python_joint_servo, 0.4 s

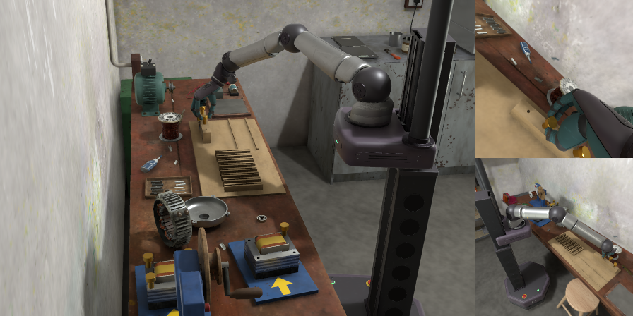R joints 50 79 7 38 34 54 -87, 606 -430 92, 0 0 -100, 94 34 0, 18, tips 15 30 124, 23 63 125, 6 64 124, -10 40 62, -21 39 56. Torso joints 736. Base. Camera 387 1650 994, 4 -89 -46, -100 -5 2
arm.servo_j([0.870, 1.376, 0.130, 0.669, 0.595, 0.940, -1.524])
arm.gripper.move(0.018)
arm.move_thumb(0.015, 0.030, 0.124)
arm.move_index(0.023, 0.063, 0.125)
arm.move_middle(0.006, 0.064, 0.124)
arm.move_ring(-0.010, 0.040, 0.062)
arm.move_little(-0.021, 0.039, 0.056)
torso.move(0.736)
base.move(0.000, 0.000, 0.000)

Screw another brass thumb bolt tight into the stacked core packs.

arm.gripper.move(0.003)
arm.move_thumb(0.015, 0.035, 0.122)
arm.move_index(0.023, 0.059, 0.124)
arm.move_middle(0.006, 0.062, 0.124)
arm.move_ring(-0.010, 0.041, 0.059)
arm.move_little(-0.021, 0.040, 0.054)
